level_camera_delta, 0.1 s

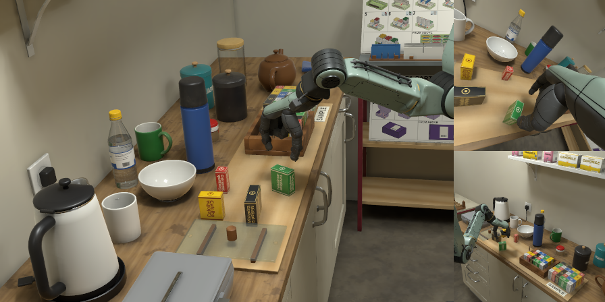R 78 648 1375, -4 100 3, -68 -5 73, 41, tips 19 14 149, 20 97 150, 8 53 90, -13 49 79. Camera 776, -4 42 91, 100 9 0

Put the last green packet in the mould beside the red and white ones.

R500518497500492499500t500500500i500500500m500500500r500500499
